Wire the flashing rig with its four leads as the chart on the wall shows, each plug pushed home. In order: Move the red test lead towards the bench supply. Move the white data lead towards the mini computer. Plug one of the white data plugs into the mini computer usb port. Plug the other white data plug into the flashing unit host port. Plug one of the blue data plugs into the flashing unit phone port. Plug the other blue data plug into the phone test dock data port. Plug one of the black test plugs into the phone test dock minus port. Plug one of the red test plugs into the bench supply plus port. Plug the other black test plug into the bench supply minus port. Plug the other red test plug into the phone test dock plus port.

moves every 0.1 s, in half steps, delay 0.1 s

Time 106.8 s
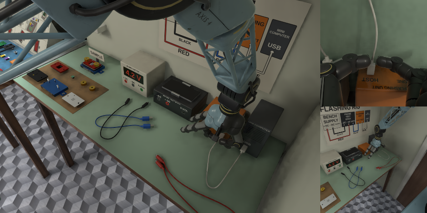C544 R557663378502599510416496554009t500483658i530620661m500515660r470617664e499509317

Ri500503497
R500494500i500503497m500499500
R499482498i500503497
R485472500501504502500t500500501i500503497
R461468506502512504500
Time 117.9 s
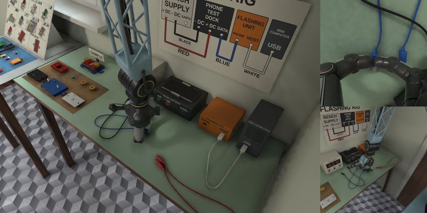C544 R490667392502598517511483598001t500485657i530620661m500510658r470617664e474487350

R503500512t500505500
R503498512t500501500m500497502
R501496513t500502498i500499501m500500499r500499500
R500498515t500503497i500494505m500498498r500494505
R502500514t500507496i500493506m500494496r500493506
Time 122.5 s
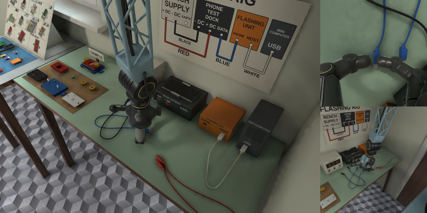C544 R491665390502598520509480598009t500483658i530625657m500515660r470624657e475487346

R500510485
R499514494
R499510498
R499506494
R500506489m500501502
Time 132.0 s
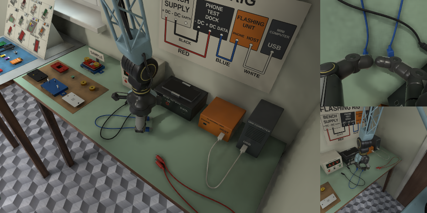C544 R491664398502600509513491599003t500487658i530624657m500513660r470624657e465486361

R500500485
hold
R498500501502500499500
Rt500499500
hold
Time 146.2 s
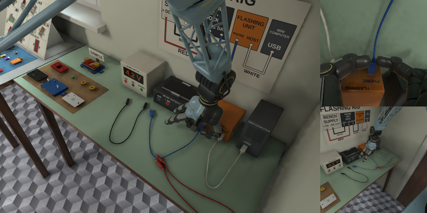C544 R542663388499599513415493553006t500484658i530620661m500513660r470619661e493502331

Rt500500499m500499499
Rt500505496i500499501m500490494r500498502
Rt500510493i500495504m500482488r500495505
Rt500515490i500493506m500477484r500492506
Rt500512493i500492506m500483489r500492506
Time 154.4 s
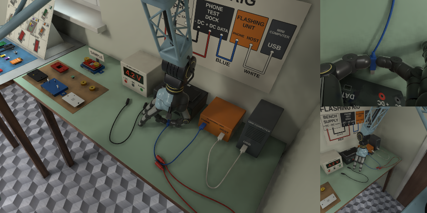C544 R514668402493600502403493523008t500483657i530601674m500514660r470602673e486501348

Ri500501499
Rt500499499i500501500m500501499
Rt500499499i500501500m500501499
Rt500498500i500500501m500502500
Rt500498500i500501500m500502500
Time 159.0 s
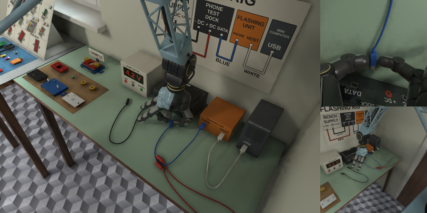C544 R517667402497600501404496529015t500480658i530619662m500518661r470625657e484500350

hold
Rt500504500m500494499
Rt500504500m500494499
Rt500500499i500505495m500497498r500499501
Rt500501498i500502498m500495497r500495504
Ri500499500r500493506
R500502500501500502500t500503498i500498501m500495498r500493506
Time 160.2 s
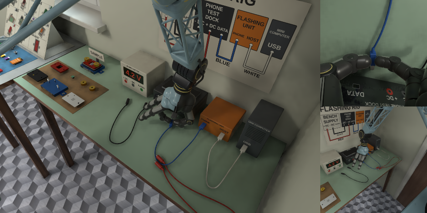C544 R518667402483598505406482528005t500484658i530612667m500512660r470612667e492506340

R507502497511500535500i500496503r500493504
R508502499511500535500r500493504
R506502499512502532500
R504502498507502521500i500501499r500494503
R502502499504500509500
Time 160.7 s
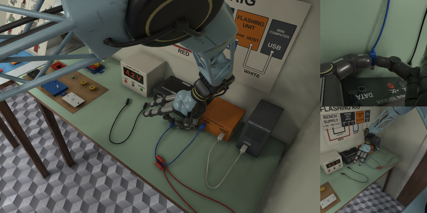C544 R519666402456589513415454526005t500484658i530608670m500512661r470602673e504523324

R498504501
Rr500497501
R498504501500500500500t500503499i500503498m500494497
R501504502496500491500t500501500i500502499m500498499r500499500
R503504501494500481500t500499500i500501499m500501500r500502499e479458531
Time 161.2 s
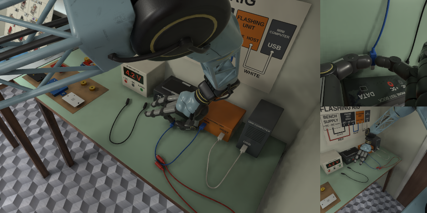C544 R519666402453587514417451525005t500484657i530604673m500512661r470596676e505525323

R503502501493500475500
R502498499492500471500t500498500m500501500
R504496498492500471500t500498500i500506496m500503500r500508496
R504494500492500471500t500499500i500509495r500512493
R506494499491500474500i500513491m500502499r500516491
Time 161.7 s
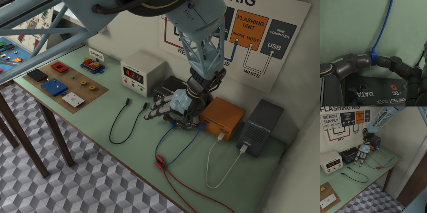C544 R520667401470595509409469528007t500483658i530604672m500513661r470598675e498512332

R506496499492500475500i500512491m500500499r500515490
R506498498493500479500i500510492r500513490
R506500498495500483500i500508493r500509492
R506502498i500505496r500507494
R506502499i500504496
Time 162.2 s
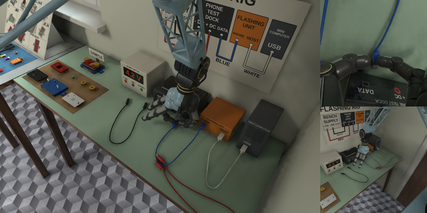C544 R522666401492600503405491529010t500483657i530620661m500515660r470620661e489503344

R504504498i500504496r500503498
hold
Rm500500501
hold
Rt500498500m500503501
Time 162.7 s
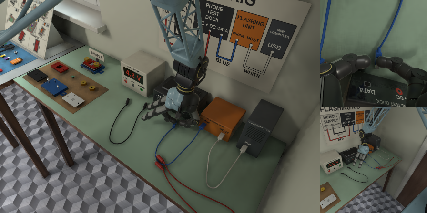C544 R523666401493600502405493529009t500483657i530624657m500515659r470625657e488503345

R499496498502502504500m500504501
R498492496503506507500m500504502
R493492499504504514500m500502501
R486496504505502515500
R488504503503500512500
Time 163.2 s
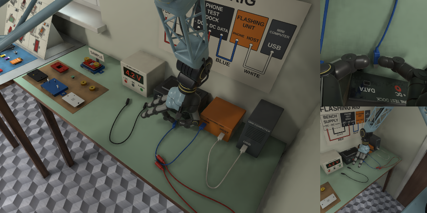C544 R522665400487599504406486531014t500481657i530625657m500518661r470625657e490503341

R494508501
R494506502
R493502503
R491496504
R490494502
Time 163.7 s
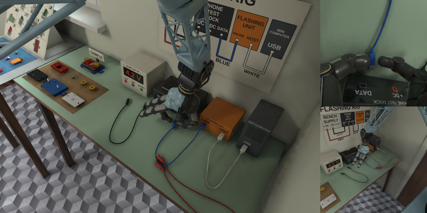C544 R520666401483598505407483531014t500481657i530625657m500518661r470625657e493506339

R488496503
R490498502
R494498502
hold
hold
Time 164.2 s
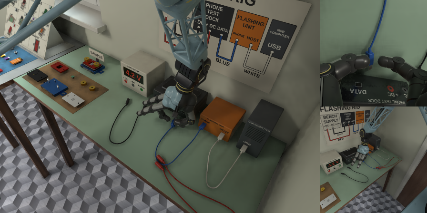C544 R518665402483598505407483531014t500481657i530625657m500518661r470625657e492504339

hold
R496500502
R490500502
R488500503
R488502503
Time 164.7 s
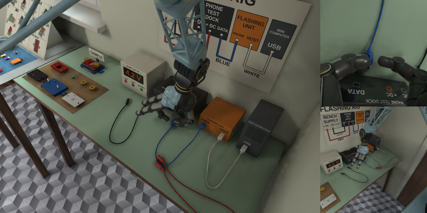C544 R517665402483598505407483531014t500481657i530625657m500518661r470625657e491504340

R491504504
R493506503
hold
R498504501
Rt500499501
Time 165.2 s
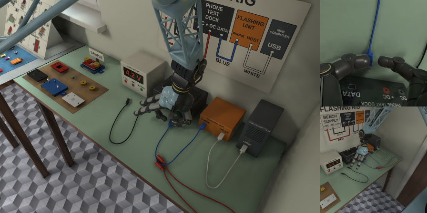C544 R515666403483598505407483531014t500481657i530625657m500518661r470625657e491504341

hold
hold
Rt500499501
hold
Rt500500501m500498500
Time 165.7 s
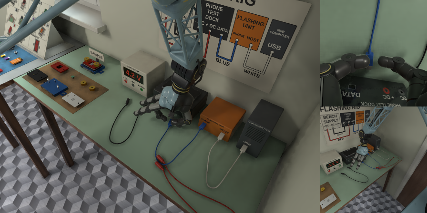C544 R515666403483598505407483531014t500481658i530625657m500518661r470625657e491504341

R500500500500504500500m500499499
R501498502500506500500t500503499i500498502m500495497r500499501
R503498501500506500500t500507497i500494505m500489494r500496504
R504498500t500511494i500493506m500483491r500492507
R508500499t500510494i500492506m500485492r500491508
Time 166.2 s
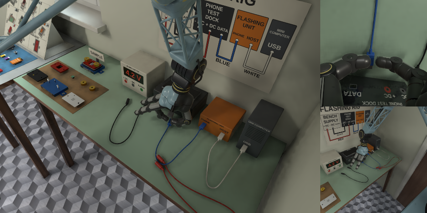C544 R515666403484598506408483535004t500484657i530621660m500511657r470623659e491504341

R507500497t500507497i500492506m500491497r500492507
R509502496t500497503i500507495m500508506r500506494
R509500496r500507494
R507502497m500507504r500506495
R508502499r500503497
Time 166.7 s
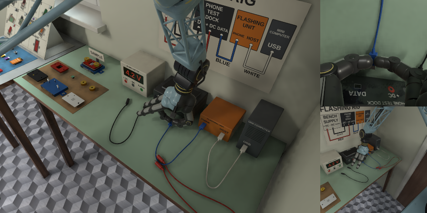C544 R517666402484598506408483535003t500486657i530624658m500512659r470618663e492505340

R504504498r500505496
R502504499
Rr500505496
Rr500505496
hold
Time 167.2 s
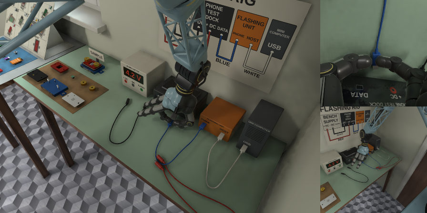C544 R518667402484598506408483535006t500485657i530624658m500513660r470622660e492506340

hold
Rr500502498
hold
Rr500503497
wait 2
R496500502
R493500503t500497500m500503500
R491500504m500504501
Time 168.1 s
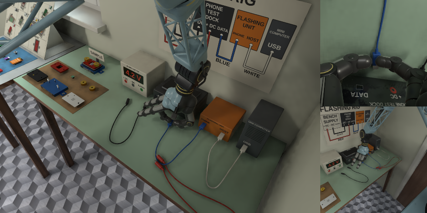C544 R518667402484598506408483535006t500485658i530624658m500513660r470622659e492506340

R492500501m500504501
R493502499t500497500m500504500
R493504499
R493506499
R495508498m500501500
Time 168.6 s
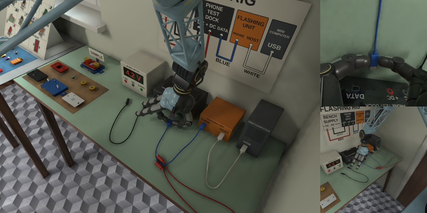C544 R516667403484598506408483535014t500481658i530624658m500518660r470622659e492505341

R495508498m500499500
R496508500
hold
hold
Rt500500501m500499500r500502498
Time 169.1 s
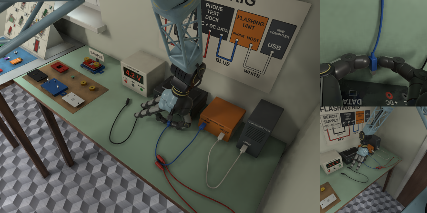C544 R515669402484598506408483535015t500480657i530624658m500518660r470622659e492506341

Rt500504501m500496500
Rm500495500
Rt500504500m500495500
Rt500500499i500501499m500499499
Rt500502498i500499501m500496497r500501499
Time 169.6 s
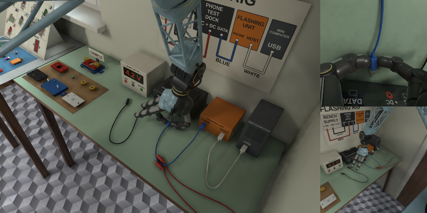C544 R515669402484599506408483535010t500482658i530624658m500516661r470621660e492506341

Rt500503497i500494505m500493496r500496503
R499496498498500496500i500491508r500493506
R497488497498500490500t500504498i500491507r500492506
R494476496496500486500t500505498i500492506r500494504
R493470494496500486500i500493505r500495503
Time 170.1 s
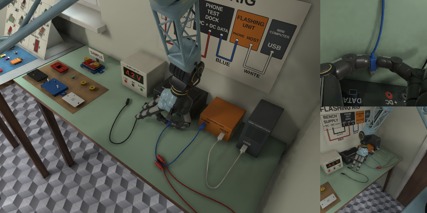C544 R515668402487599505407486535009t500482657i530616665m500514659r470614666e490504343

R496478495496500491500r500494504
Rm500494498r500493504
R500500500497500499500
R502500499
Rt500505497i500501499r500496502
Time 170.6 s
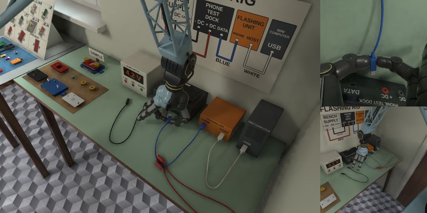C544 R514664401493600503407493535008t500482658i530606671m500514659r470604672e484498347

R504506498502500504500r500496502
R509516496504500509500
R513524494506500513500r500496502
R513526494506500515500i500505497m500495498
R509516496505500511500t500502499i500502499m500498499r500499500
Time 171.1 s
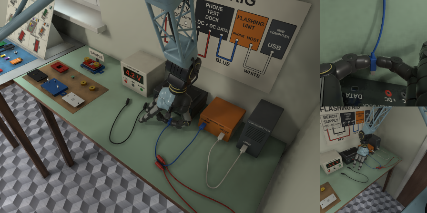C544 R515667401488599504407488535008t500482658i530602674m500514659r470599675e489502343

Rt500499500i500501500m500500501r500502499
R500500500m500501500
Rt500499500
Rt500499500i500499501m500501499
Rt500498500i500503498r500503498
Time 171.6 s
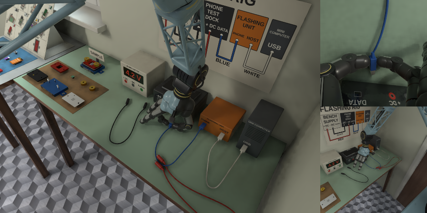C544 R516669400484598506408482535011t500481658i530603673m500515660r470600674e493506339

R501492502i500501499m500501500
R503480503i500503499
R503480503i500504498r500505497
R501490502i500512492r500513492
Rt500501500i500509494m500501501r500517489
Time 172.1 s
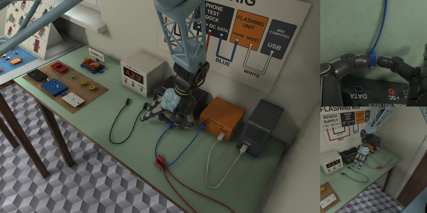C544 R517667401484598506408483535013t500480658i530606672m500516659r470603672e492504339

Ri500514489r500515490
Ri500510492r500510492
R500500500500498500500r500506495
R502500499500496500500i500505496r500504497
R500500500r500505496
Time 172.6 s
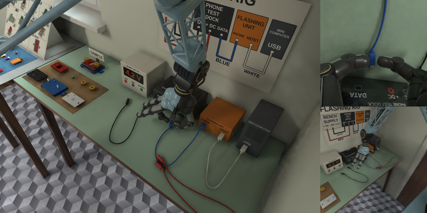C544 R517666401484598506408482534013t500481658i530622660m500517660r470621661e492504339

R496500502i500502498r500503497
R491498504
R491496504
R491496504
R490496502
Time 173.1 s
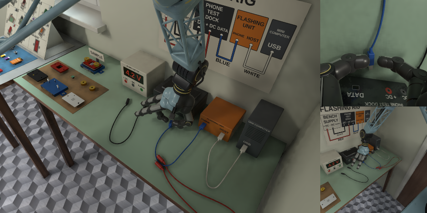C544 R516666401483598506407482533013t500481658i530624657m500517660r470625657e492504339

R490496502
R490496502
R489500505
R489502505
R491504504
